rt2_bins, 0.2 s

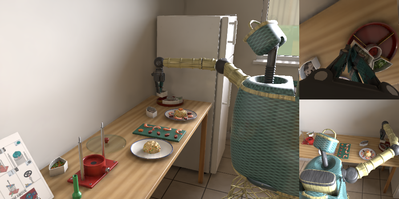R 850 -561 116, 0 0 -100, -64 -77 0, 5. Base. Camera 35 1391 717, 40 -87 -30, -91 -42 0

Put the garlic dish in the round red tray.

0 128 125 123 128 127 131 255 128 128 128
